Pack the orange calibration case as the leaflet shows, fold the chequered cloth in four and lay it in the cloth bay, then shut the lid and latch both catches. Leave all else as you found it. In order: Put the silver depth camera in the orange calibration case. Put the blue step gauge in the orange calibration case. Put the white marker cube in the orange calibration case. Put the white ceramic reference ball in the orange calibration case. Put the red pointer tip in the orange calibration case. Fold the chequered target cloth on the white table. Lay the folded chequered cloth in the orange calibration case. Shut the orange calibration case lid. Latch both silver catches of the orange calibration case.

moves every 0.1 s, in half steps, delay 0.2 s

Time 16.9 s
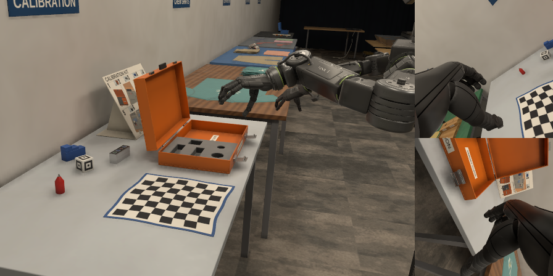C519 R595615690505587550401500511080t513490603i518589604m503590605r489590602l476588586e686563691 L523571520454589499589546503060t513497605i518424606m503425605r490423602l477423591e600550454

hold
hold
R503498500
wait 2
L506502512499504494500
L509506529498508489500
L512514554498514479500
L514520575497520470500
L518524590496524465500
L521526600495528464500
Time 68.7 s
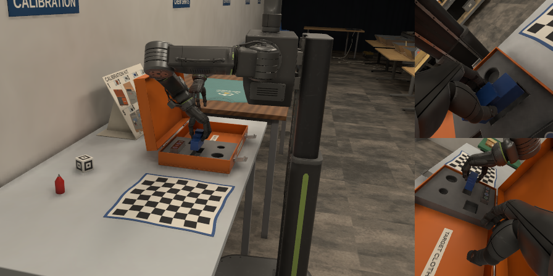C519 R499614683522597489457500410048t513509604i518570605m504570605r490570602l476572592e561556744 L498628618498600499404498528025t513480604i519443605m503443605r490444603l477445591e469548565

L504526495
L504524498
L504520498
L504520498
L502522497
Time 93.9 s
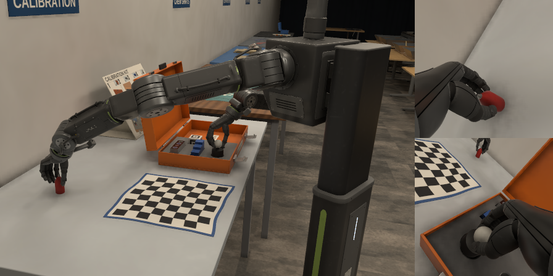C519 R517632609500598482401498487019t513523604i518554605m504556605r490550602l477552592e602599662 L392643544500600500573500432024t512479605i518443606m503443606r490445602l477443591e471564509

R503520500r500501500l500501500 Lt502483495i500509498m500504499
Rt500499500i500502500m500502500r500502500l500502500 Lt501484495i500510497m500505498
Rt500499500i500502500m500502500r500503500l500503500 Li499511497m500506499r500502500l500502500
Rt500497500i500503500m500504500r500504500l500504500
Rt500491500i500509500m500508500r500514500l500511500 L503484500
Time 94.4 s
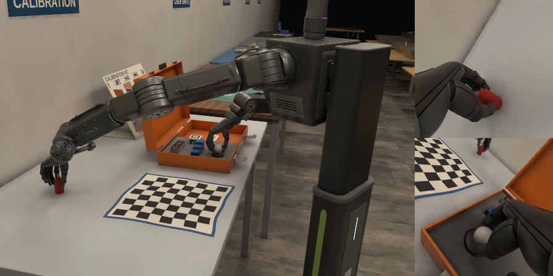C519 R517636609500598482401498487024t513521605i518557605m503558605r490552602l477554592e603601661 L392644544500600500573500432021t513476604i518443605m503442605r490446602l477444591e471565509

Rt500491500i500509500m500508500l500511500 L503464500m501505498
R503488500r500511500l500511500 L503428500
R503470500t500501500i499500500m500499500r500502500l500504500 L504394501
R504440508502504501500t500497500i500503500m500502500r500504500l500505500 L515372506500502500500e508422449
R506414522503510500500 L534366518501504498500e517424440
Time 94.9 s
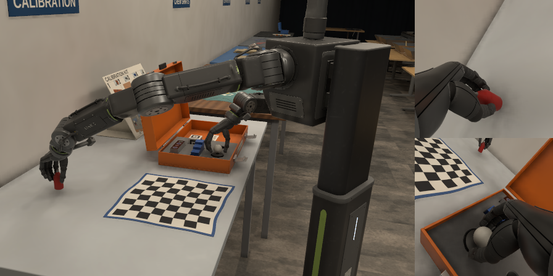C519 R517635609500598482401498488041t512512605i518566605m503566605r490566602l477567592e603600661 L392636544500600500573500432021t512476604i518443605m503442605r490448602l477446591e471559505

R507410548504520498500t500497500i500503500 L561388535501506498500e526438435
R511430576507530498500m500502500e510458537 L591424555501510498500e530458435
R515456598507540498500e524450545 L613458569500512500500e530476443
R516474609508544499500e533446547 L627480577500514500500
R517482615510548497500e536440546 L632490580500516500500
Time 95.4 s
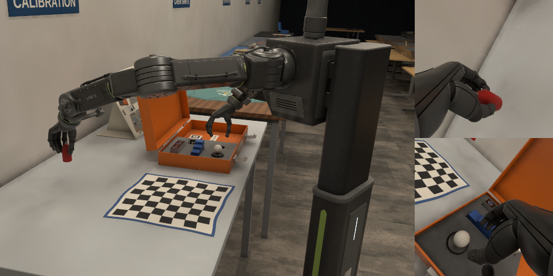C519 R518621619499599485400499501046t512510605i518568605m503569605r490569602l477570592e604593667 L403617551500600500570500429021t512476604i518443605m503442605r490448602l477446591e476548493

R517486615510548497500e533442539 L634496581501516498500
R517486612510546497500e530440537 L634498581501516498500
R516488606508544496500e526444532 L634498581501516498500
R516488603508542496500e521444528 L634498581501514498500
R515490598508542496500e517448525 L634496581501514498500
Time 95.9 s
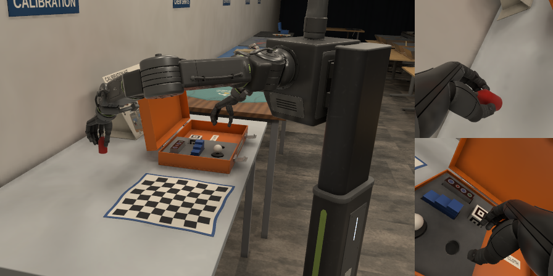C519 R521618641497600491405500532046t512510605i518568605m503569605r490569602l477570592e610582675 L428616566499600500563500422021t512476604i518443605m503442605r490448602l477446591e479547487

R515488598508540496500e515446523 L634498581501516498500
R513488597508540496500e511442523 L634498581501516498500
R513488597508540496500e510446520 L634498581501516498500
R514488595508540496500e504442518 L632498580501516498500
R513490587507536498500e502448514 L631498582501516498500
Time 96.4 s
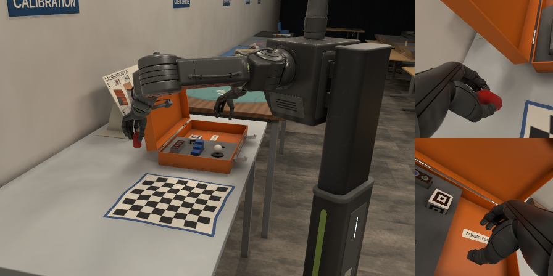C519 R523616660498600496418501557046t513510605i518568605m503569605r490569602l477570592e613571680 L454616582500600500555500417021t512476604i518443605m503442605r490448602l477446591e476546492

R513490574507530498500e499452512 L631498582501514498500
R509494552504522498500e497466508 L629498585501514498500
R506496529e496478505 L626498585500514500500
L625498587500516500500
L624498589502516501500
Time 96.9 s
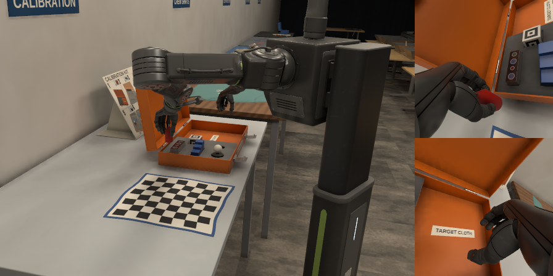C519 R525615674500600500430500571046t513510605i518568605m503569605r490569602l477570592e614563682 L478616598500600500547500412021t512476604i518443605m503442605r490448602l477446591e469545509

L624498591503516500500t502486496m500506498
L622498595503516500500
L619500595501516498500e508510655
L619500595501516498500
L612514588501514498500
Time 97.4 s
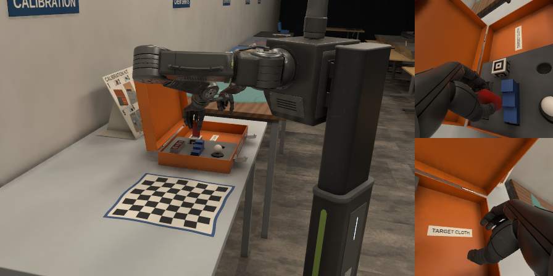C519 R525615674500600500431500572046t513510605i518568605m503569605r490569602l477570592e614562682 L502616616500600500537500407021t513476604i518443605m503442605r490448602l477446591e467548537

L602536578500512500500
L579554561e535550598
L553564539502506501500e530552567
L530554520e518538536
L512534507503502500500
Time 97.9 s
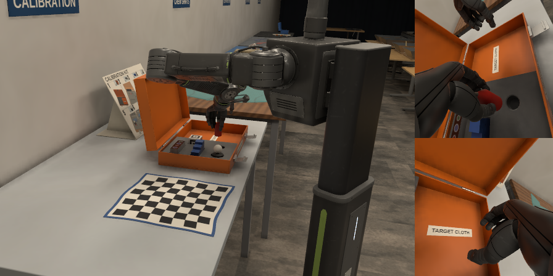C519 R525615674500600500431500572046t513510605i518568605m503569605r490569602l477570592e614562682 L520623631500600499530500405021t513476604i518443605m503442605r490448602l477446591e473554561

hold
hold
hold
R501498498 L500500497
hold
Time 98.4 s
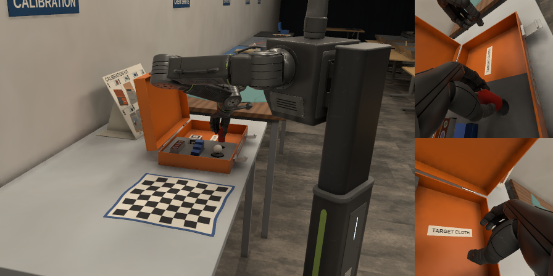C519 R525615674500600500431500572046t513510605i518568605m503569605r490569602l477570592e614562682 L521627632500600501529500404021t513476604i518443605m503442605r490448602l477446591e474557563

hold
hold
R501498496 L498500496
R499498494 L498500493
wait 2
L500500497
R501498498
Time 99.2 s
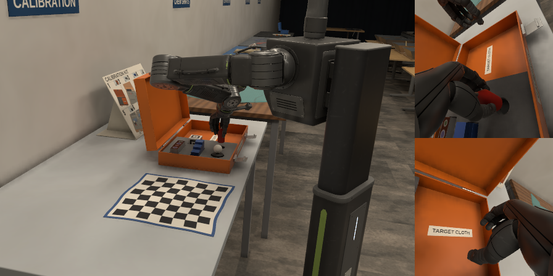C519 R525615674500600500431500572046t513510605i518568605m503569605r490569602l477570592e613562682 L521628632500600501529501404021t513476604i518443605m503442605r490448602l477446591e474558562

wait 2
R492502497 L502508497
R482508497 L502518497
R465518494 L504526495503500500500
R450528493 L502526497
R449528492 L502522497
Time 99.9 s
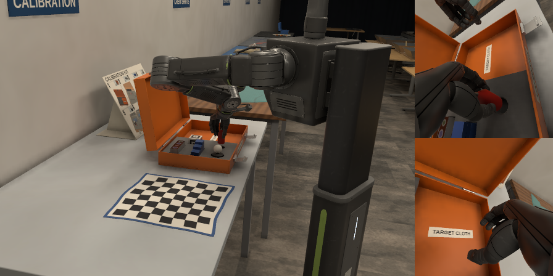C519 R523616674500600500431500572046t513510605i518568605m503569605r490569602l477570592e611563682 L521630632500600501529501404021t513476604i518443605m503442605r490448602l477446591e474559562

R453524493 L501520498
R469514495 L501522498
L502526497t500488497i500509498
R495502496 L501526498t500495499i500504499m500502499
L501524498t500501500i500499500m500499500
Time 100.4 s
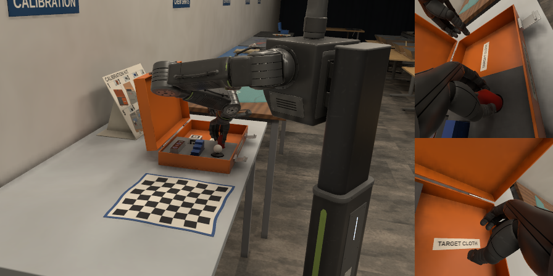C519 R515621673500600500431500572046t513510605i518568605m503569605r490569602l477570592e603566680 L521635632500600502529501404021t513476604i518443605m503442605r490448602l477446591e475563562

L501518498r500499500l500499500e504506505
Lt501501500i500498500m500498500r500497500l500497500
Lt500502500i500498500m500497500r500496500l500496500
Lt500505500i500495500m500495500r500494500l500494500
Lt500508500i500494500m500494500r500490500l500490500
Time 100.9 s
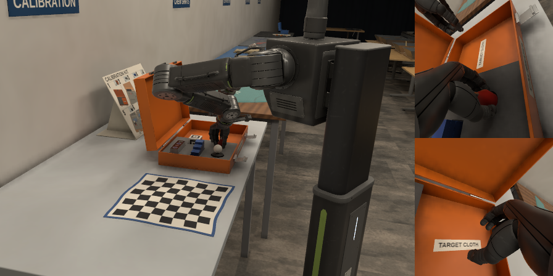C519 R514621673500600500431500572046t513510605i518568605m503569605r490569602l477570592e603566680 L521638632500600502529502404026t513479604i518441605m503440605r490445602l477443591e475565562

L500498497m500496500r500490500
L500484497l500494500
L500464497t500501500m501500500r500498500
L494432498t500504500i500496500m501497500r500496500l500496500
L485406497500496500500e484436488
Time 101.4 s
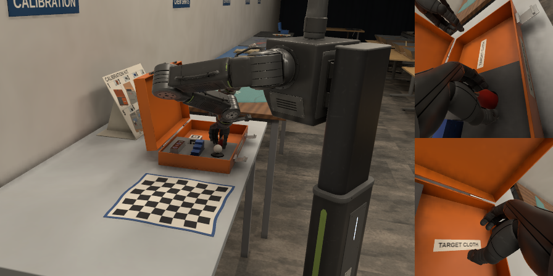C519 R514621673500600500431500572046t513510605i518568605m503569605r490569602l477570592e603566680 L521637632500600502529502404039t513486604i518435605m503434605r489434602l477433592e475564562

L454408496497488500500
L419430492497480500500l499499500
L393458490496472499500
L383478491497470500500
L396490490497474500500e484482454
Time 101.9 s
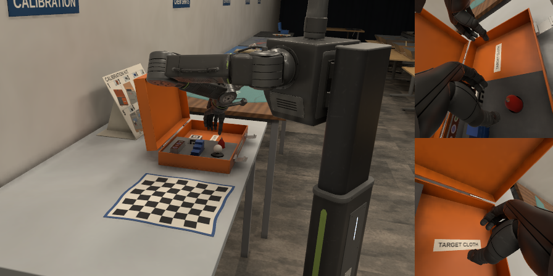C519 R515621673500600500431500572046t513510605i518568605m503569605r490569602l477570592e603566680 L511622631500600501538500407046t513490604i518431605m504432605r489431602l477430592e471553556

L414496491500478500500e491490466
L443498493500486500500e494490478
hold
hold
hold
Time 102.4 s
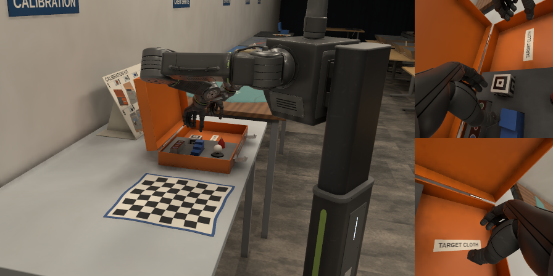C519 R514621673500600500431500572046t513510605i518568605m503569605r490569602l477570592e603567680 L495621630501600500550500413046t513490604i518431605m504432605r489431602l477430592e469551549

hold
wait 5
B499501502
B493504511
B485510525
B475515540
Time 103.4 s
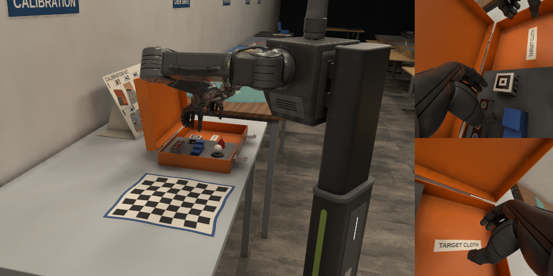C519 R513621672500600500430500571046t513510605i518568605m503569605r490569602l477570592e602567679 L494621628500600499551499414046t513490604i518431605m504432605r489431602l477430592e469550546

B467520553
B460524564
L504498495 B455527572
B452528577
B451528578
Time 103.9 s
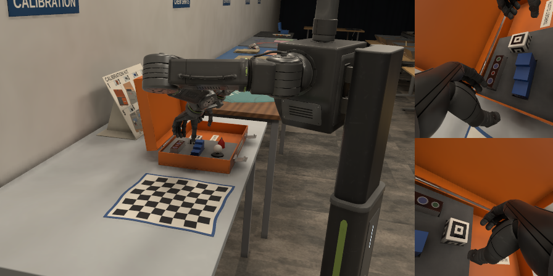C519 R499621634500600500417500556046t513510605i518568605m503569605r490569602l477570592e584566659 L488621588500600500567500426046t513490604i518431605m504432605r489431602l477430592e479550503

B453527575
B456525569
B462522561
B469519550
B478514536
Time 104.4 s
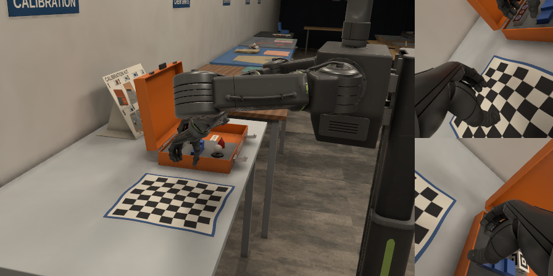C519 R491620583500600500406500533046t513510605i518568605m503569605r490569602l477570592e567567629 L493621535500600501583500445046t513490604i518431605m504432605r489431602l477430592e506550452

B488508521
hold
hold
hold
hold
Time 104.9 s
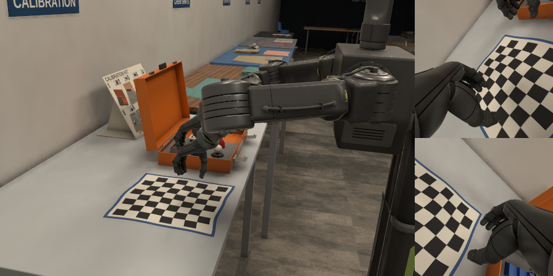C519 R491621569500600500404500527046t513510605i518568605m503569605r490569602l477570592e564567620 L496621522501600500587500451046t513490604i518431605m504432605r489431602l477430592e515551439

hold
hold
hold
hold
hold
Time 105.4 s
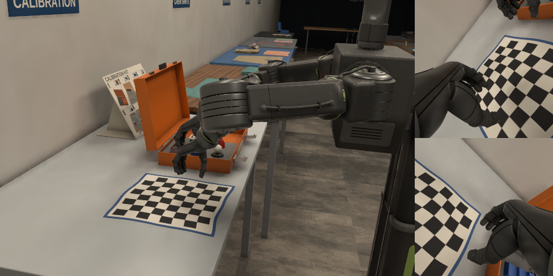C519 R491621569500600500404500527046t513510605i518568605m503569605r490569602l477570592e564567620 L496621522500600500587500451046t513490604i518431605m504432605r489431602l477430592e515550439

hold
hold
L488498489500496500500
L471500479500490500500
L446500462500482500500
L425500447499476502500
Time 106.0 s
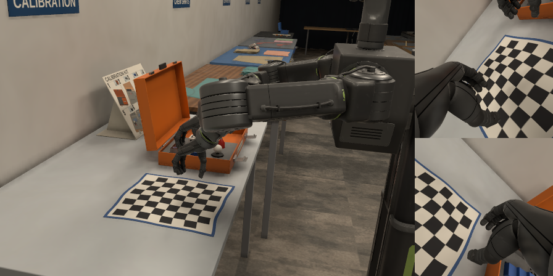C519 R491621569500600500404500527046t513510605i518568605m503569605r490569602l477570592e564567620 L495621521501600500588500452046t513490604i518431605m504432605r489431602l477430592e515550438

L414500439499474502500
L413500436500474503500e509494474
L426498445502476501500
L440498456502480501500
L463498473
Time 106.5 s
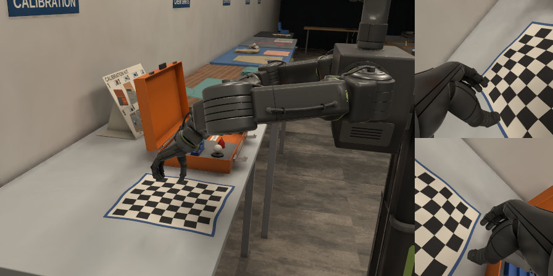C519 R491621569500600500404500527046t513510605i518568605m503569605r490569602l477570592e564567620 L479621510500600500594500467046t513490604i518431605m504432605r489431602l477430592e517550433

L481498486499494502500
hold
hold
hold
R503516500 L503516500
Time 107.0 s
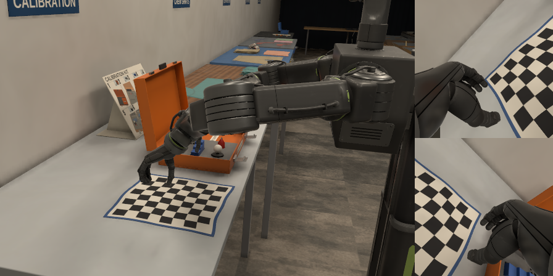C519 R491621569500600500404500527046t513510605i518568605m503569605r490569602l477570592e564567620 L474621507500600500596500472046t513490604i518431605m504432605r489431602l477430592e517550432

R502538501 L504538501
R502574501500500503500 L504572501
R502600501 L506598499500500503500e497556520
R503614502500502503500 L506612499e498564526
R503612502500502503500 L507610498e501566526
R504592501 L507592500500500503500e502558524
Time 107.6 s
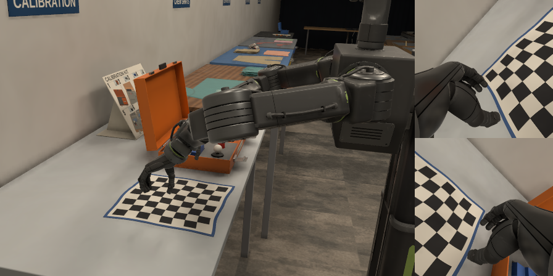C519 R491632569499600500404499527046t513510605i518568605m503569605r490569602l477570592e565573618 L474632507500600500596500472046t513490604i518431605m504431605r489431602l477430592e517557435

R503570500 L506570499e504546518
R503550500500500503500 L504550501e503534517
R503538500 L503538500e503522510
R503526500 L503524500
hold
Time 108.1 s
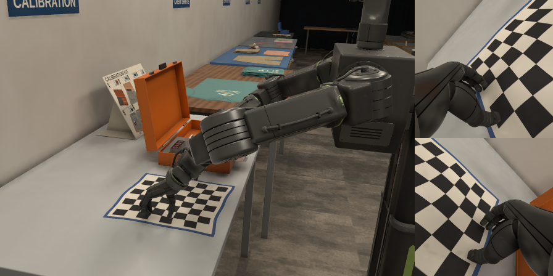C519 R491648570498600500404498528046t513510605i518568605m503569605r490569602l477570592e565580615 L475648507498600500596502472046t513490604i518431605m504431605r489431602l477430592e517566438

hold
hold
Lt501501501
Rt501499500
Rt501499500
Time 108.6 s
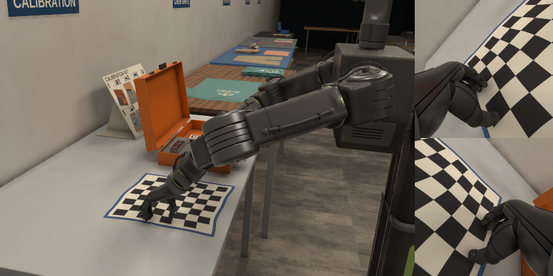C519 R491650569498600500404498528045t512511604i518568605m503569605r490569602l477570592e565581614 L475650507498600500596502472046t512489604i518431605m504431605r489431602l477430592e517566439

R502506501t501498500
Rt501502500i500497500m500497500r500497500l500499500 Lt501498500i500503500m500502500r500503500l500503500
Rt501505500i500495500m500495500r500495500l500497500 Lt501496500i500505500m500505500r500505500l500505500
Ri500495500r500495500 Ll500505500
Ri500495500m500495500r500495500l500497500 Lt501495500i500505500m500504500r500505500l500505500
Ri500495500m500495500r500495500l500497500 Li500505500m500504500r500505500l500505500
Rt500505500i500495500m500495500r500495500 Li500505500m500504500r500505500l500505500
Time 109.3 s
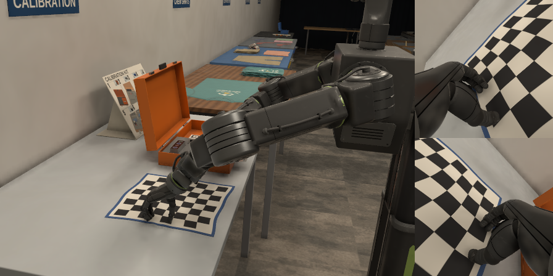C519 R491650569498600500404498528040t512512604i518564605m503564605r490564602l477567592e565581614 L475649507499600500596501472040t512489604i518436605m504436605r489435602l477434592e517566439

Rt500500501i500495500m500495500r500495500l500497500 Lt501500500i500505500m500504500r500505500l500505500
Ri500495500m500495500r500495500l500497500 Li500505500m500504500r500505500l500505500
Ri500495500m500495500r500495500 Li500505500m500504500r500505500l500505500
R500506500i500495500m500495500r500495500l500497500 Li500505500m500504500r500505500l500505500
Ri500495500m500495500r500495500l500497500 Li500506500m500504500r500505500l500505500
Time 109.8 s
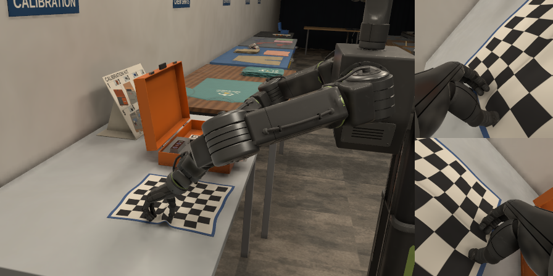C519 R491649570498600500404498528032t512512605i518556605m503557605r490557602l477563592e565581614 L475650507499600500596501472035t512489604i518442605m504441605r489443602l477442592e517566439

Ri500495500m500495500r500495500l500496500 Li500506500m500504500r500505500l500505500
Ri500495500m500495500r500495500l500496500 Li500506499m500504500r500505500l500505500
Ri500495500m500495500r500495500l500495500 Li500506499m500504500r500505500l500505500
Ri500495500m500495500r500495500l500495500 Li500505500m500504500r500505500l500505500
Ri500495500m500495500r500495500l500494499 Li500504500m500504500r500505500l500505500
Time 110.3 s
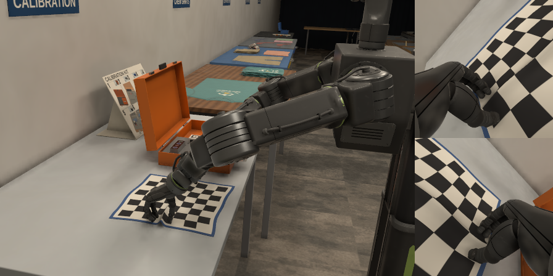C519 R491649570498600500404498528025t512511605i518549605m503550605r490549602l477558592e565581614 L475650507498600500596502472028t512490604i518450605m504448605r489450602l477450592e517566439

Ri500495500m500495500r500494500l500494499 Li500504500m499504500r500505500l500505500
Ri500494499m500495500r500494500l500494500 Li500505500m499504500r500505500l500505500
Ri500494499m500495500r500494500l500495500 Lm500504500r500505500l500505500
Rt500504500i500497499l500495500 Li500505499m500504500r500505500
Rt501514498i500498499m500499499l500491500 Li500504498m500504500
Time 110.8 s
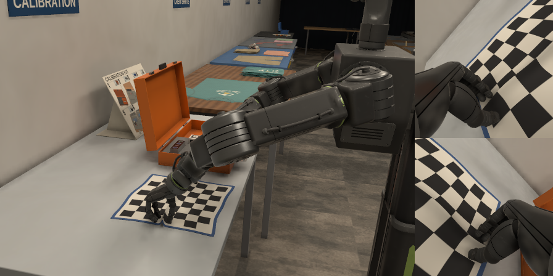C519 R491649570498600500404498528017t512512605i518541605m503542605r489541603l476549592e565581614 L475650507498600500596502472022t512490604i518457606m503454605r489458602l476457592e517566439

Rt501520497i499496498m500498498 Lm500504500
Rt502523495i499493497m500497498l501495500 Lm500504500
Lm500504500
Ri499494497m500497499 Lt501487500i499499501m500499500
Rt501512497i499493497m501497499 Lt502481498i499502500m500500499
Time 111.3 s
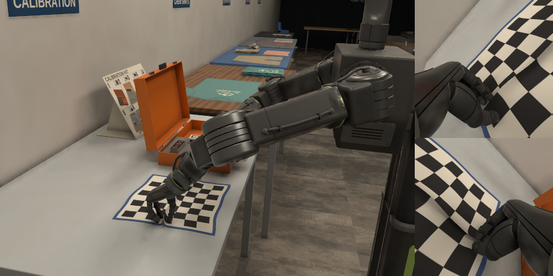C519 R491650570498600500404498528000t513525603i517537604m503538604r489538603l476540592e565581614 L475650507499600500596501472016t512489604i518462604m503460605r489462602l477460592e517566439

Rm501496499 Lt502476496i499505498m500502499
Rt502512497 Lt502480496i499508497m501505499
R502500501t502513497 L498502499
R502488501 L501490498t501487497
R502472501 L501474498t501487497i500508497m500504499
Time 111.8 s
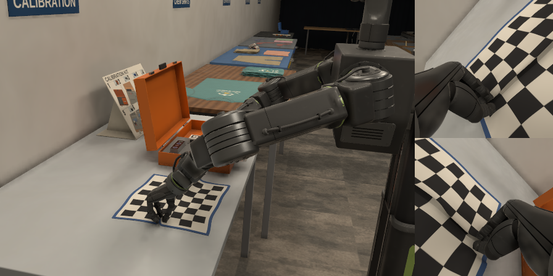C519 R491650569498600500404498528000t512525604i515537604m504537604r489538603l477540592e565581614 L475650507498600500596502472001t513475603i517462604m504462604r489462602l477460592e517566439

R503458500t502513496 L501458498i500508496
R503450500t502513496e494472511 L503450500502500501500t501487496
R503462500e495480506 L504462498t501485496
Re493484502
hold
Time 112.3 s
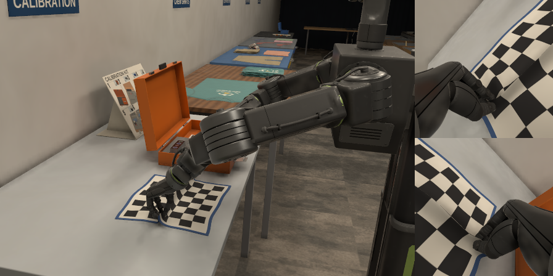C519 R491644570498600500404498528000t512526604i515538604m504537604r489538603l477540592e565577616 L475644507498600500596502472000t513475604i519463603m504462605r489462602l477460592e517563436

hold
R503498500
hold
hold
hold
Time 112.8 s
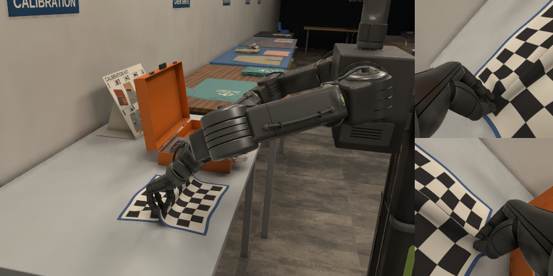C519 R491642570498600500404498528000t512526604i515537604m504537604r489538603l477540592e565576617 L475643507498600501596502472000t513475604i519463604m504462606r489462602l477460592e517563436

R492488501 L489482502500498503500
R479472505502498504500 L474464505501498506500
R457448511502496507500 L450434510503496510500e491466508
R441428516503494510500 L429412515502494514500e488456516
R426414520503494512500 L413398518504494518500e487454521
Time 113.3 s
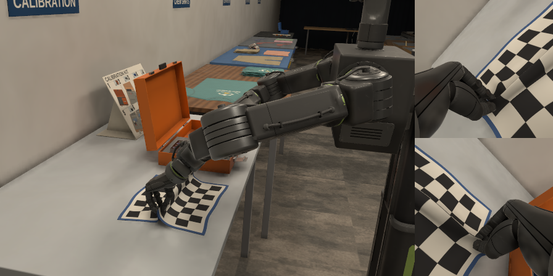C519 R489640570497600501404497527000t512526604i515537604m504537604r489538603l477540592e564575617 L473640508497600501596504473000t513475604i519463604m504462606r489462602l477460592e517561436

R417410521504494515500 L401394519505494521500e486456529
R412410522504496518500 L393398520505496521500
R408414524506496519500 L388404524506496522500
R402418525505498521500 L382414525505498524500
R399424525505498521500 L384424526507498525500
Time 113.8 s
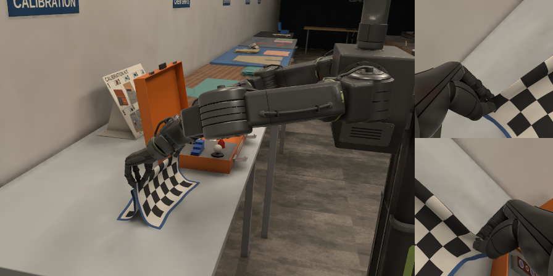C519 R474624574488599503404488524000t512526604i515537604m504537604r489538603l477540592e559568615 L454621512485599503596515477000t513475604i519463604m504462606r489462602l477460592e514552442

R397430526506498522500e458474459 L397438521505498524500e489494559
R399438525506500522500e459478455 L421454516503500520500
R415450521506500519500e463484455 L461484506503500517500
R437464515503500517500e472492464 L500512497503500517500
R472490507504500515500 L545534486504500518500
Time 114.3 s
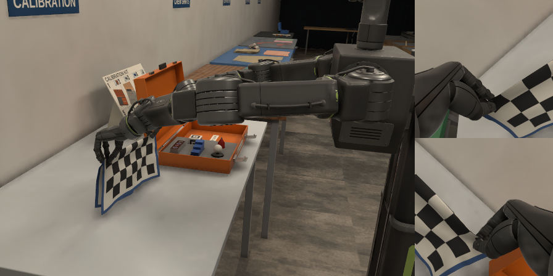C519 R453611579476597506406475522000t512526604i515537604m504537604r489538603l477540592e552563608 L434608517472596506593529478000t513475604i519463604m504462606r489462602l477460592e512550451

R508516499504500515500 L580538479506500522500
R550534490504500518500 L602536476507500525500
R582538483505500521500 L613530474507500525500e525540426
R604536480505500524500 L616532474507500525500i497506497e525544439
R614534477507500525500 L615538473505500524500e525544449
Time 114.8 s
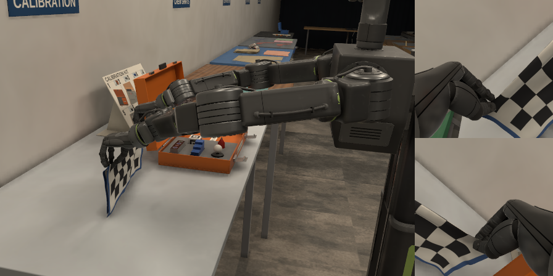C519 R451611579466594508409465521000t512526604i515537604m504537604r489538603l477540592e554567610 L443614514459591509589542480000t513475604i519463604m504462606r489462602l477460592e515558440

R617536477505500526500 L612548473505500524500e526552457
R615542475507500525500 L609556474505500524500e528558466
R612548476505500524500 L605560476506500522500e527560473
R609554476505500524500 L601564475505500521500
R605560478503500522500e553552512 L597566477506500519500e536574482
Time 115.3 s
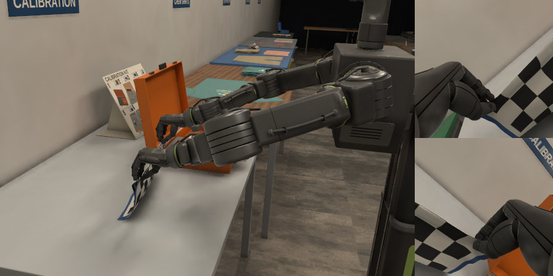C519 R471617575451586512416449519000t512526604i515537604m504537604r489538603l477540592e567576618 L464621509445583512581556481000t513475604i519463604m504463605r489462602l477460592e520567431

R603564479503500522500e551552505 L591568478504500518500e547586480
R595566478503500520500e546550499 L585572479504500515500e557594477
R591568480504500518500e552558494 L580572479502500514500e564594480
R586570481503500517500e561568488 L574570480502500511500e562586484
R583570482504500515500e570574482 L566564481502500511500e559574487
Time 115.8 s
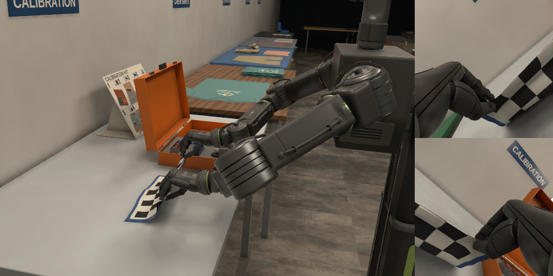C519 R490629570439578514424437517000t512526604i515537604m504537604r489538603l477540592e577586619 L481634506436575515573566483000t513475604i519463604m504463605r489462602l477460592e529583427

R576568484503500512500e571572478 L556558484e554562490
R568564485503500510500e567562477 L546548489501500506500e548550493
R558556488501500508500e559552477 L532534491t501489497i499501499m500498499r500495500l499496501e535534496
R547548490e551542478 Lt500497499i500491502m499486502r499489501l499490501
R532532494t502509497i502498499m499503500r499505500l499504501e536528485 Lt500503500i500482502m500485501r500483500l501486500
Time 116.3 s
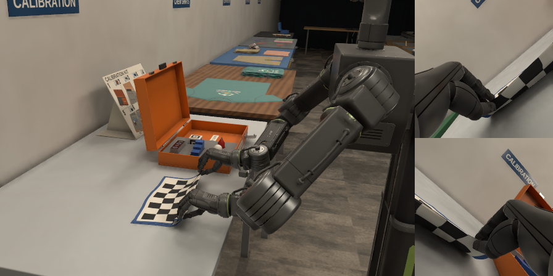C519 R504641567433572516430431516000t512526604i515537604m504537604r489538603l477540592e589599616 L492645503431571516569570484000t513474604i519463604m504462605r489462602l477460592e539595425

Rt501502500i502509502m499513502r499513500l498514501 Lt499506501i499482502m500484500r500488500l500486500
Rt501497500i501518502m499517502r499515501l499517500 Lt499506501i499488500r501493499l500493499
Rt501496501i501519502m500512500r500514500l500512499 Lm500495499r500495500l500494499
Rt500495501i501515501m500510500r501509500l501506499
Ri501507499r501505499l501504499
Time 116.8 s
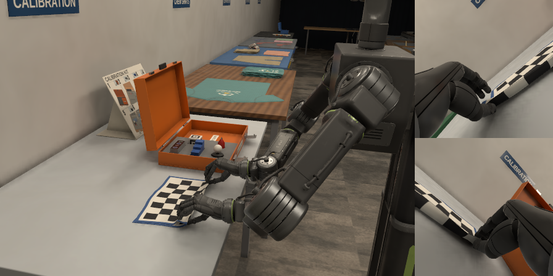C519 R508647566431571516431429516010t513526604i517547606m503550606r488550603l475553593e594603614 L494647502431571516569571484021t513478605i518444606m503444606r489446602l476444592e540596425

Rm500504500l501503500
Ri500500499
hold
L504496501t500502500i500498500m500498500r500498500l500498500
L517484497t500504500i500496500m500496500r500496500l500496500e511504488
R506496499t500498500i500502500m500502500r500502500l500502500 L529468494498502499500t500502500i500498500m500498500r500498500l500498500e522502474
